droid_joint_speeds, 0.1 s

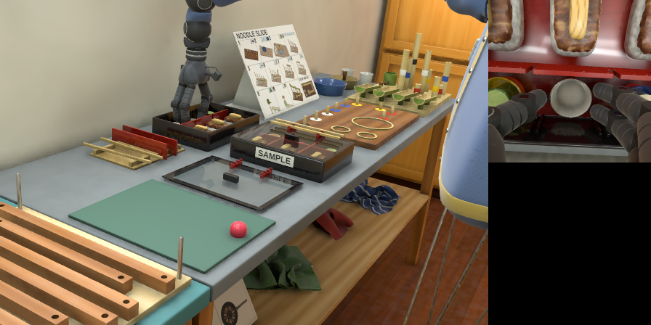R joints 105 40 -127 80 -65 15 51, 882 -418 36, 0 0 -100, 20 98 0, 56, tips 0 -40 177, 15 38 178, -15 38 178. Torso joints 658. Camera 197 1080 520, 30 -89 -35, -93 -35 8

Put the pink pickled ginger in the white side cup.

[0.22, 0.03, 0.06, 0.21, -0.18, 0.04, -0.15, 0.63, 0.000, 0.000, 0.000, 0.000, 0.000, 0.000, 0.000, 0.000, 0.000, 0.000]
